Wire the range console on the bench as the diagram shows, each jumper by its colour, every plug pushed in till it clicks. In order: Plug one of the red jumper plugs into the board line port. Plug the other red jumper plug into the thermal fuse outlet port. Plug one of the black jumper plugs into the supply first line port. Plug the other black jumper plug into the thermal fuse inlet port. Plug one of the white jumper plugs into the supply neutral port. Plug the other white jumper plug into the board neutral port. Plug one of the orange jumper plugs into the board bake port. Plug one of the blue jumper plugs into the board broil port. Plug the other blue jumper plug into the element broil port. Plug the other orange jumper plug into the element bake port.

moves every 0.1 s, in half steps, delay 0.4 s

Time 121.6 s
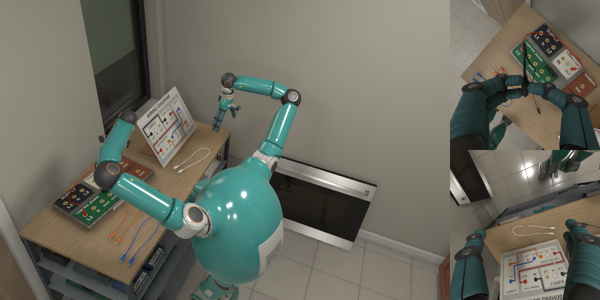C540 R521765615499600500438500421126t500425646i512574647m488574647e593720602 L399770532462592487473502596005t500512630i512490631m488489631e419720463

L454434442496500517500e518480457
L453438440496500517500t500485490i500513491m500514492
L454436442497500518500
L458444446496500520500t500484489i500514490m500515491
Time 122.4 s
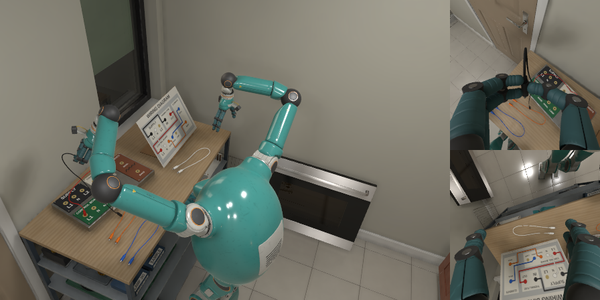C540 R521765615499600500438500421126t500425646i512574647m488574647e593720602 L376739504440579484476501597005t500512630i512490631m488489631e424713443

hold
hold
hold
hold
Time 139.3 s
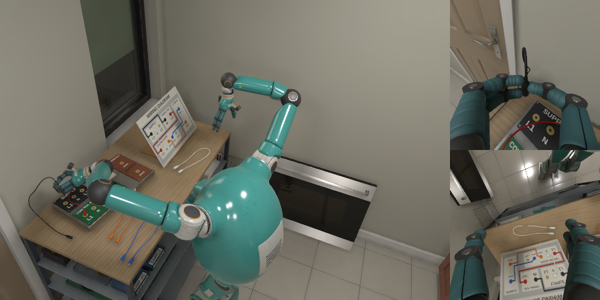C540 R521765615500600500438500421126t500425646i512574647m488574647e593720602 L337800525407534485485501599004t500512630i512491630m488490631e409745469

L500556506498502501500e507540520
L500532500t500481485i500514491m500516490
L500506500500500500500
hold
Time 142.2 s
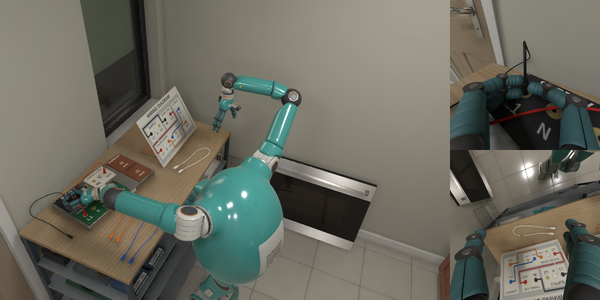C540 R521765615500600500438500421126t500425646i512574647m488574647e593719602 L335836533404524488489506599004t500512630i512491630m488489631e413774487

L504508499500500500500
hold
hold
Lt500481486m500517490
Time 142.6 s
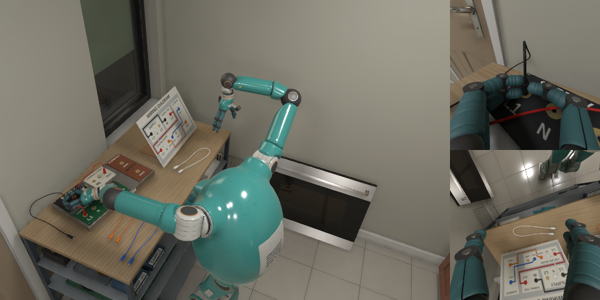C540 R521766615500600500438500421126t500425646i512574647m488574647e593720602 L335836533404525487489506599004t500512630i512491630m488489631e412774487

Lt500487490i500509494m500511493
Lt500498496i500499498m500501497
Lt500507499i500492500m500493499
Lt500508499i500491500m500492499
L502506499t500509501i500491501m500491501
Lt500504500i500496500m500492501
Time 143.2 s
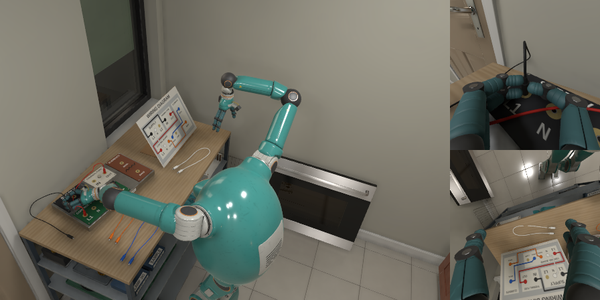C540 R521765615499600500438500421126t500425646i512574647m488574647e593720602 L335836533404524487488505599005t500512630i512491630m488489631e412774487

Lt500501500i500499500m500494501
L503498500t500499500
L517466501501500492500m500497501
L530426503503500482500
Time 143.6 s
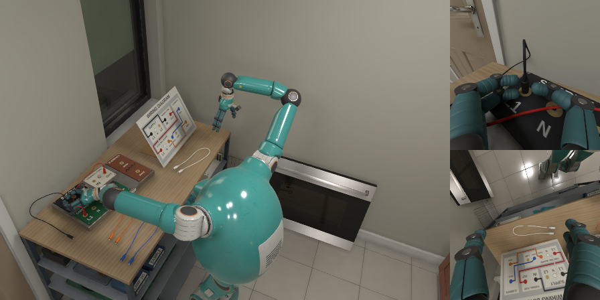C540 R521765615499600500438500421126t500425646i512574647m488574647e593720602 L336836533404525487489506599019t500519629i512482630m488484630e412774487

L525392502503500479500m500502500
L517388498502498475500m500503500
L508400491502500466500m500503500
L504420483503506460500
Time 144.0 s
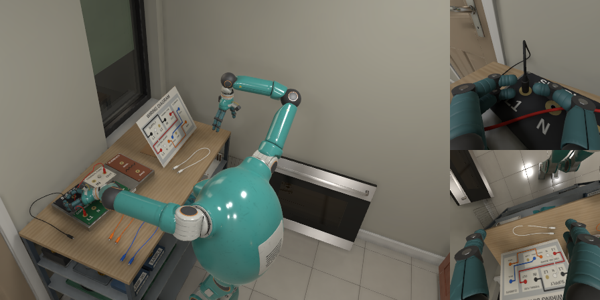C540 R521765615500600500438500421126t500425646i512574647m488574647e593720602 L337834533405527488489506599023t500520629i512481630m488478630e411771485

L508446469503508455500
L513466457503508452500
L515478444502508451500e502466432
L520486435500510449500
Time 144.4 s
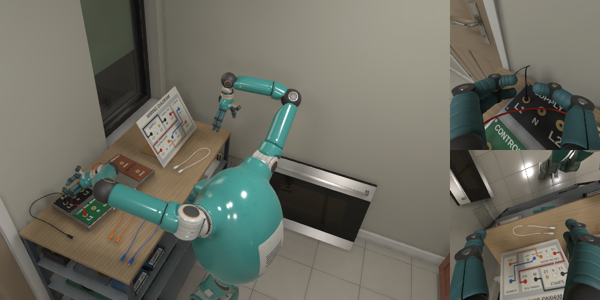C540 R521765615499600500438500421126t500425646i512574647m488574647e593720602 L342811533412546488490506599022t500520629i512481630m488480631e409750475

L525490425498510449500
L527490418498510449500
L528492414496508450500
L530496410495508449500
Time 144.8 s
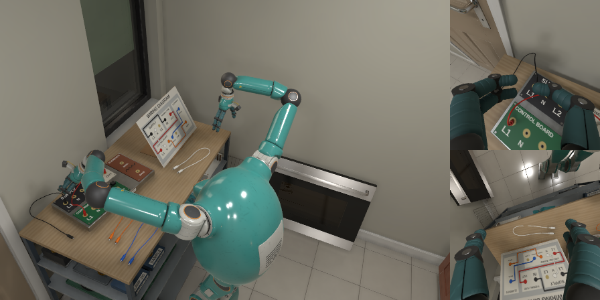C540 R521765615499600500438500421126t500425646i512574647m488574647e593720602 L344802524433574494498506600021t500520629i512481630m488481631e409740460

L531498409494508447500
L530500410492508448500
L524500421492508451500
L520500432492508454500
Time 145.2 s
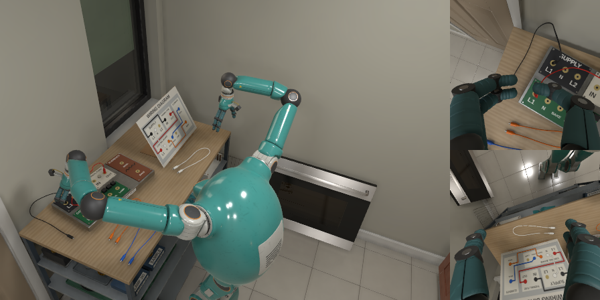C540 R521765615499600500438500421126t500425646i512574647m488574647e593720602 L351800507464593497507506600021t500520629i512481630m488481631e411738445

L514502456491508463500
L507502475493506471500
L504502489497502484500
hold
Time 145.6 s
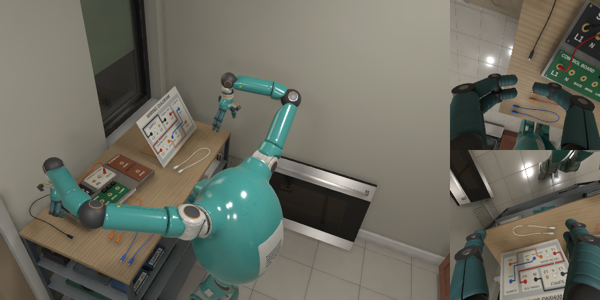C540 R521765615499600500438500421126t500425646i512574647m488574647e593720602 L358799487501600493516506599021t500520629i512481630m488481631e411740439

hold
hold
hold
hold
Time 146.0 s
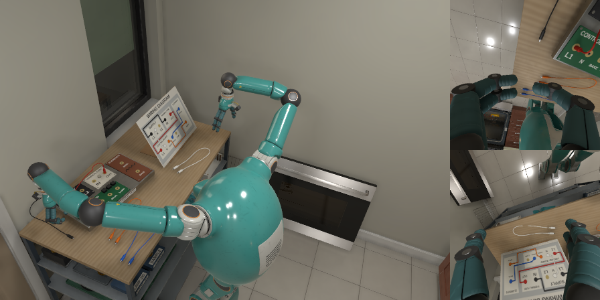C540 R521765615500600500438500421126t500425646i512574647m488574647e593720602 L361799480523597489521506598021t500520629i512481630m488481631e409743444

hold
L500502500
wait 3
B499502496
B497507486
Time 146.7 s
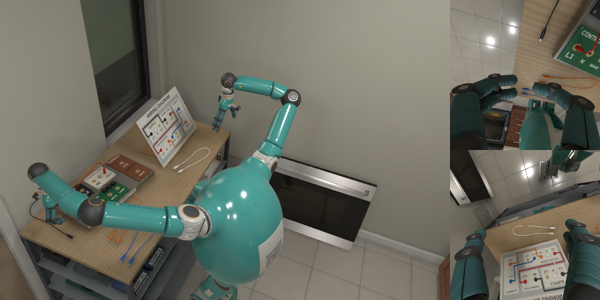C540 R521765615499600500438500421126t500425646i512574647m488574647e593720602 L361800480522597489521506598021t500520629i512481630m488481631e409743444

B493515473
B490522460
B488528450
B487532443
B487532442
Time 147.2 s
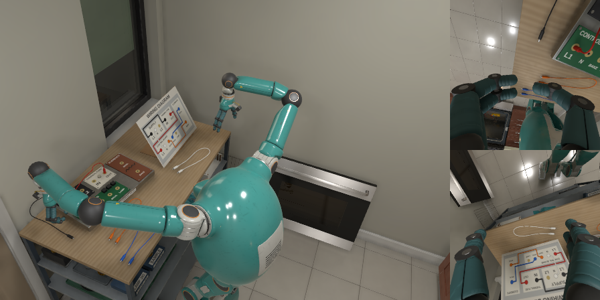C540 R523765615499600500437500423126t500425646i512574647m488574647e595720600 L360800482522597488523506597021t500520629i512481630m488481631e408743445

B487531443
B488528450
B490523458
B494515471
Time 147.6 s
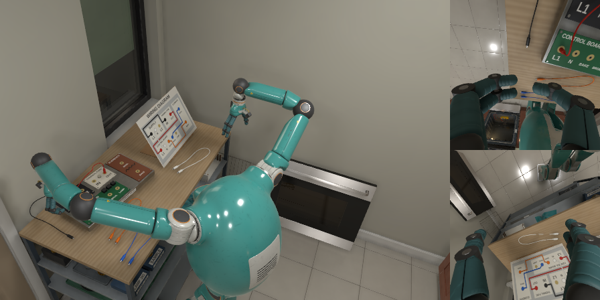C540 R536765602499600500426500432126t500425646i512574647m488574647e605720577 L357800494520597486536506593021t500520629i512481630m488481631e398743451

B497507485
hold
hold
hold
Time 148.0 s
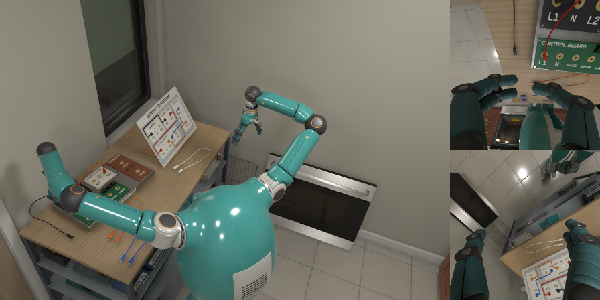C540 R548765586499600501417500445126t500425646i512574647m488574647e613720552 L354800508518597483550506586021t500520629i512481630m488481631e389743459

hold
hold
hold
hold
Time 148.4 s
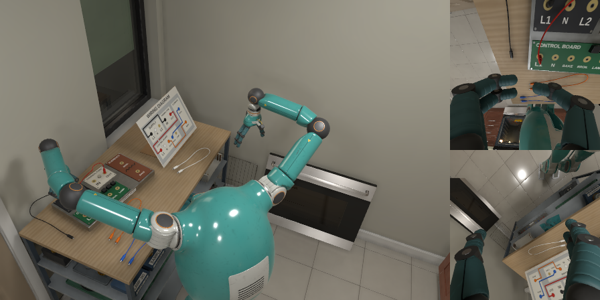C540 R551765584500600500415500447126t500425646i512574647m488574647e614720548 L354800511517597482553506585021t500520629i512481630m488481631e387743460

L498504464
L496514429498500501500
L494540417
L496570429
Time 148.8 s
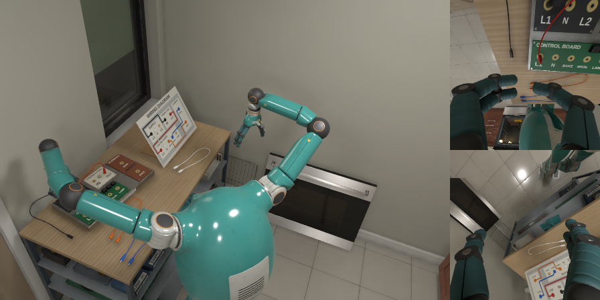C540 R550765584500600501415500447126t500425646i512574647m488574647e614720548 L354800511517597482553506585021t500520629i512481630m488481631e388743460

L497592454
L499602477500498500500
L499602493
L499594498
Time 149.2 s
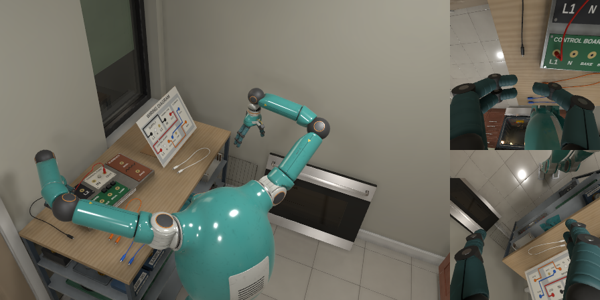C540 R550765584500600501415500447126t500425646i512574647m488574647e614720547 L353806497517597482553507585021t500520629i512481630m488481631e386743448

L499578498e495524515
L499560498
L501532502
L500510500
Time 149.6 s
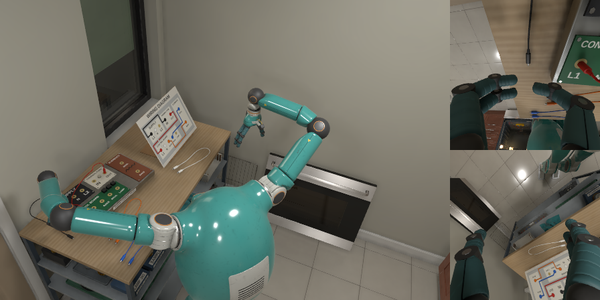C540 R550765584500600500415500447126t500425646i512574647m488574647e614720547 L353828492517597481552507585021t500520629i512481630m488481631e384750443

hold
hold
hold
hold
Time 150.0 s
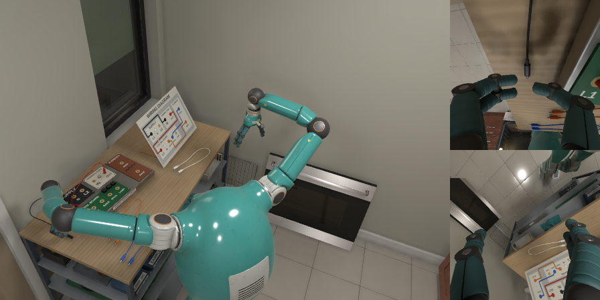C540 R550765584500600501415500447126t500425646i512574647m488574647e614720548 L353839492517597481552507585021t500520629i512481630m488481631e383755445

hold
L501498502
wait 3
L494522502500492500500
L490544504500486500500
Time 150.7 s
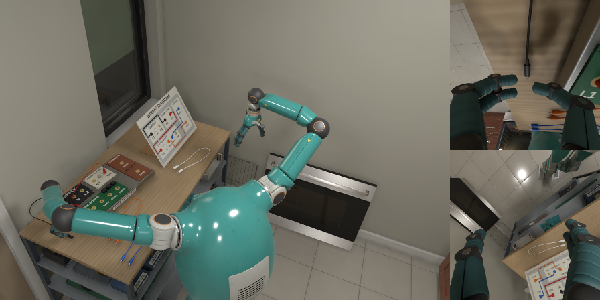C540 R550765584500600500415500447126t500425646i512574647m488574647e614720548 L353838492517597482552507585021t500520629i512481630m488481631e383755445

L493548504499490498500
L495538504502496499500
L498530501
L499522498
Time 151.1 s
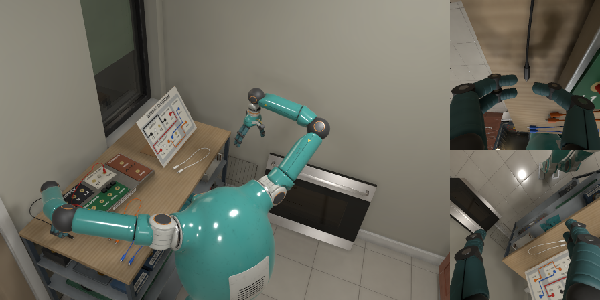C540 R551765584500600501415500447126t500425646i512574647m488574647e614720548 L353841492518597482548507587021t500520629i512481630m488481631e383756446

L500512500
hold
Lt500499500m500502499
Lt500496499i500503500m500504498
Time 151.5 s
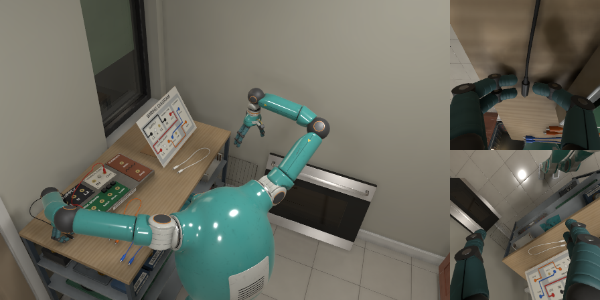C540 R550765584500600501415500447126t500425646i512574647m488574647e614720548 L352849493519597483546506589021t500520629i512481630m488481631e383761449

Lt500493497i500506499m500507497
Lt500488494i500510497m500510495
Lt500486492i500513495m500512494
Lt500489495i500510497m500510496
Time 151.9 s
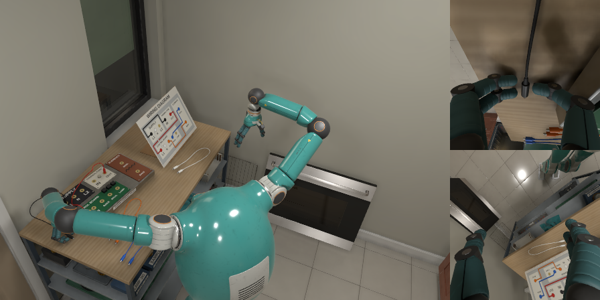C540 R551765584500600500415500447126t500425646i512574647m488574647e614720548 L352849493519597484545506589020t500519628i512481629m488482630e383761449

Lt500488494i500509498m500512496
Lt500487493i500509498m500513495
Lt500486492i500510497m500514494
Lt500485491i500511496m500515493
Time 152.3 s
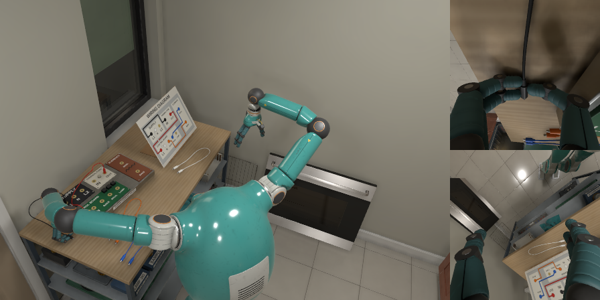C540 R550765584500600500415500447126t500425646i512574647m488574647e614720548 L352850493519597483545506589006t500512626i512489626m488487628e383761449

Lt500485490i500511495
hold
hold
hold
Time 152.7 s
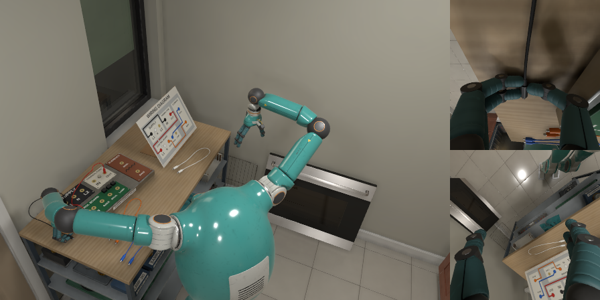C540 R551765584500600500415500447126t500425646i512574647m488574647e614720548 L352850493519597484545506589005t500511628i512490627m488488629e383761449

hold
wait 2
L507466502
L514426507
L529400517500496500500t500485490i500511495
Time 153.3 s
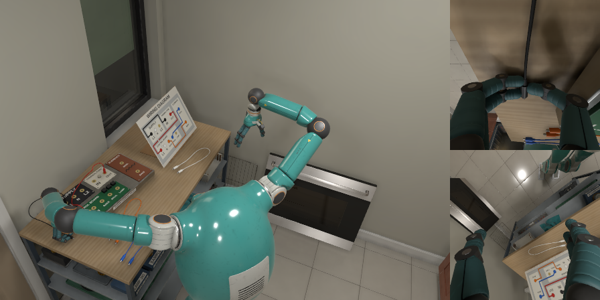C540 R551765584500600500415500447126t500425646i512574647m488574647e614720548 L352850493519597484545506589004t500511628i512491628m488488630e383761449

L548402530t500488493i500508497m500512495
L561412545499494498500t500487492i500509496m500513494e510454502
L569424557499492498500t500485490i500510495m500514493
L572438570500492500500t500487492i500509496m500512494
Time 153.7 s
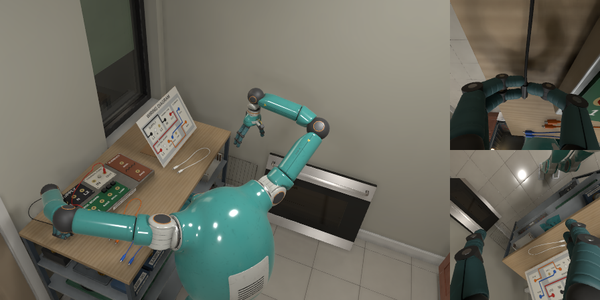C540 R550765584500600501415500447126t500425646i512574647m488574647e614720548 L353842494519597484546506589004t500511628i512491628m488488630e383757447

L573450577500494500500
L568458587499494498500i500509495m500513493
L560466596501492502500
L550476602505492514500
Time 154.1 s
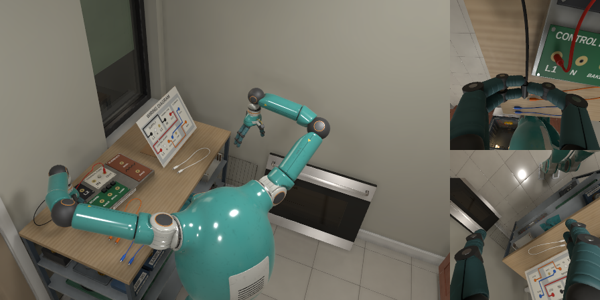C540 R550765584500600501415500447126t500425646i512574647m488574647e614719547 L365822503519597484541506591004t500511629i512491629m488489631e385747446

L537480600512494529500e520476562
L521488591516496539500e521472551
L506494580518496545500t500486490i500510494m500514492
L497498572518496548500t500487491i500509495m500513493
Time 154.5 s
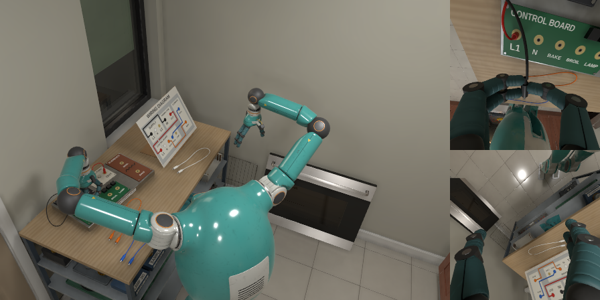C540 R550765584500600501415500447126t500425646i512574647m488574647e614719547 L380813522519597485536507593004t500511630i512491630m488489631e387745459

L489502563517498546500
L482506558515498545500
L475510554517498546500t500486490i500510494
L468512549515498548500m500514492
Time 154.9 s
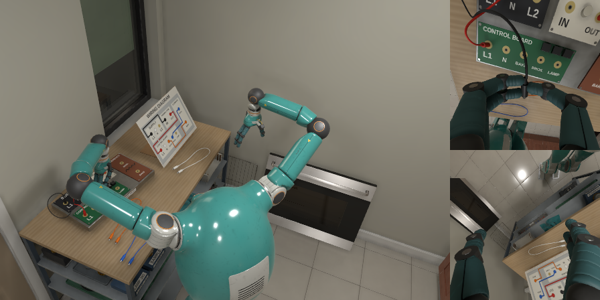C540 R551765584500600500415500447126t500425646i512574647m488574647e614720548 L385810542493600496531506595004t500511630i512491630m488489631e391740471

L463512546515498548500t500484488i500512493m500515491
L459516544515498548500t500482487i500513492m500517490
L455520540515498548500
L451526535514498546500t500482486i500513492e524532548
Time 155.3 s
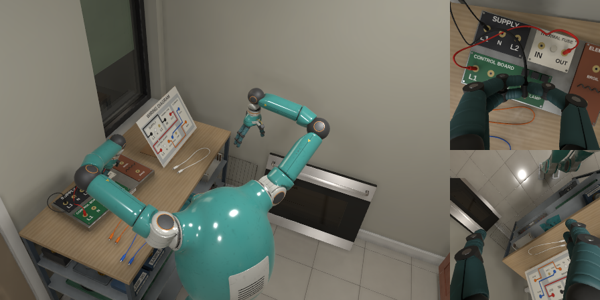C540 R550765584500600501415500447126t500425646i512574647m488574647e614720548 L380811556458591507527505596004t500511630i512491630m488489631e396738480

L450530531512498548500
L451536527512498548500
L456546520511498543500
L467548513510500536500
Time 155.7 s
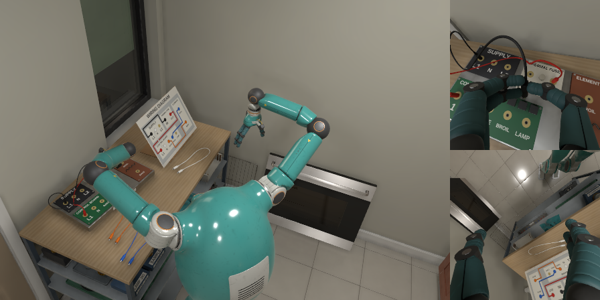C540 R550765584500600501415500447126t500425646i512574647m488574647e614720548 L370814565429569515524504597004t500511630i512491630m488489631e400742489

L481544509508502527500
L493526501505500517500t500483488i500512493m500516491
L499508498t500486491i500510495m500514493
Li500509495m500513493
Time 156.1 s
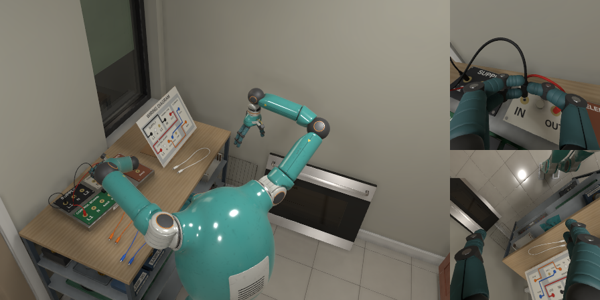C540 R550765584500600500415500447126t500425646i512574647m488574647e614720548 L359821571410540519521503598004t500511630i512491630m488489631e406754500

hold
Li500510494
hold
L502506499500502503500
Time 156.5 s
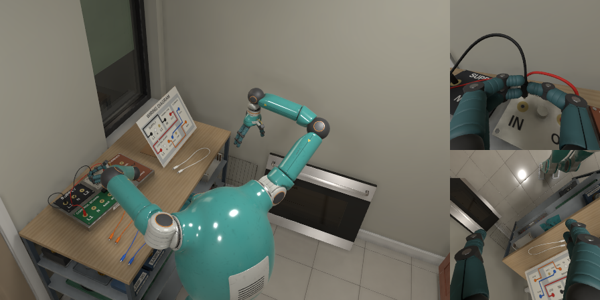C540 R550765584500600501415500447126t500425646i512574647m488574647e614720548 L357827572406526520521501598004t500511630i512491630m488489631e408763504

L506518498501502510500
L507526496501502510500
L504524499
L500516500
L499518498
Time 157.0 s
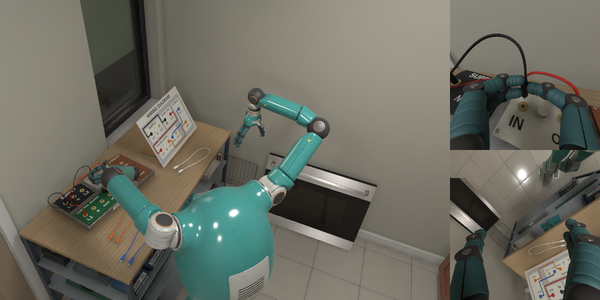C540 R550765584500600501415500447126t500425646i512574647m488574647e614720548 L357827572406525521522502598004t500511630i512491630m488489631e408763504

L502518499
L504518499499500498500
L506522498497500497500t500484489i500511494m500515492
L507526496496502495500t500483487i500512492m500516490
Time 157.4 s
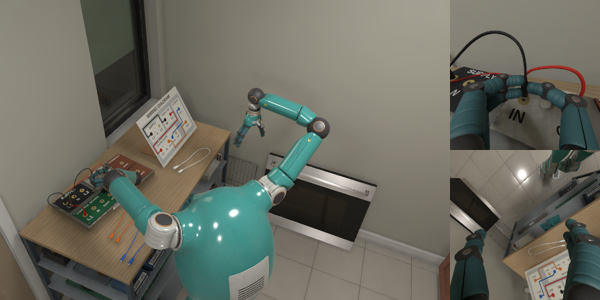C540 R550765584500600501415500447126t500425646i512574647m488574647e614720548 L358832572405521522523502597004t500511630i512491630m488489631e410768505

L506530495t500481485i500514491m500518489
L506532495496500495500
L506534495
hold
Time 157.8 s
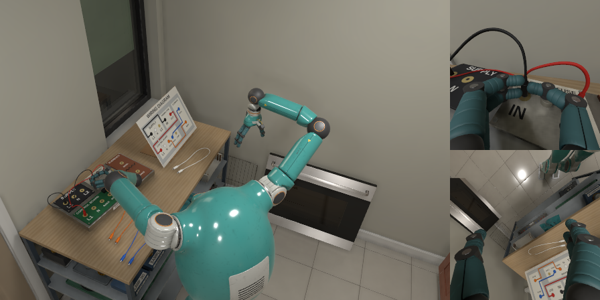C540 R551765584500600501415500447126t500425646i512574647m488574647e614720547 L358834572405521521522502597004t500511630i512491630m488489632e410770505

L505528496497502497500
L503518497499500498500
L502512499499500498500
hold
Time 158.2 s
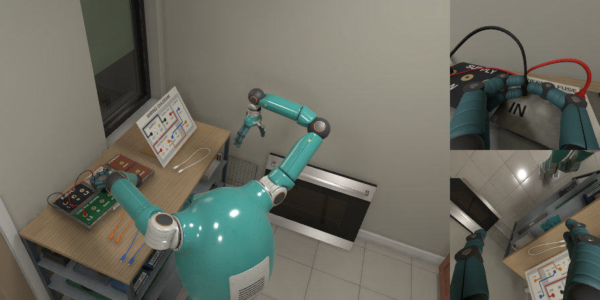C540 R551765584500600500415500447126t500425646i512574647m488574647e614720547 L358835572405521521522503597004t500511630i512491630m488489632e410771505

hold
hold
hold
Lt500483487i500512492m500516490
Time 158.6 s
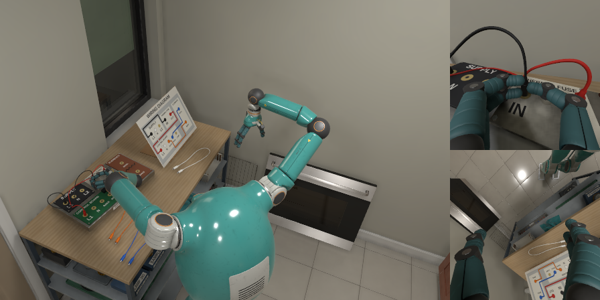C540 R551766584500600500415500447126t500425646i512574647m488574647e614720548 L358835572405521521522503597004t500511630i512491630m488489632e410771505

Lt500492493i500504496m500507494
Lt500504498i500494500m500496498
Lt500508500i500490501m500493499
Lt500509500i500489502m500492500
L502508499
Lt500504500i500497500
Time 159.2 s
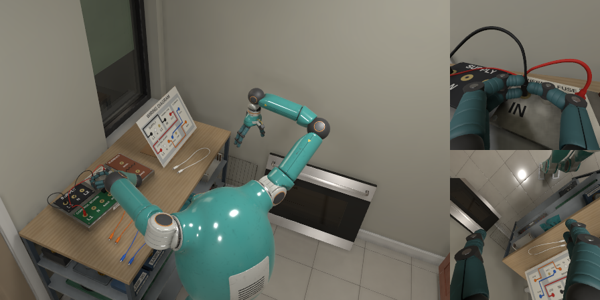C540 R551765584500600501415500447126t500425646i512574647m488574647e614720548 L358835572405521522523503597004t500511630i512491630m488489632e410771505

Li500501500
L520496496i500501500m500499500
L555480487t500501501
L569450485499500496500t500500501
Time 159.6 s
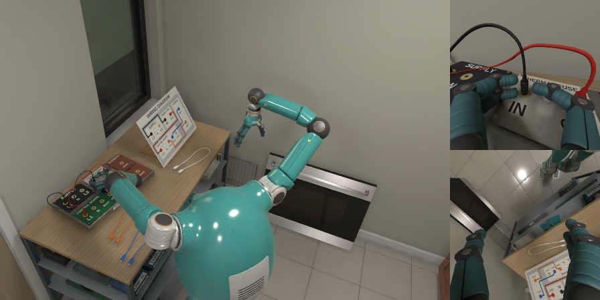C540 R551765584500600501415500447126t500425646i512574647m488574647e614720548 L358836572405522521523503597020t500519629i512481631m488482630e410771505

L558420487495498483500t500499500
L536400490494502478500m500501500
L517390493494508481500t500499500e480396456
L506400495493514480500t500499500e480404443
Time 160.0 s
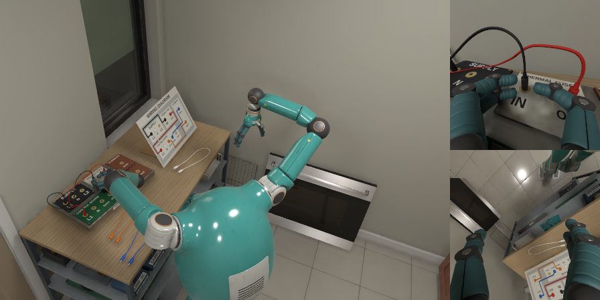C540 R550765584500600501415500447126t500425646i512574647m488574647e614720548 L363834570405522522523503597023t500521629i512481631m488480630e410768505

L507416496489524472500
L513436494485530468500
L519452491484532466500
L522460492482532468500
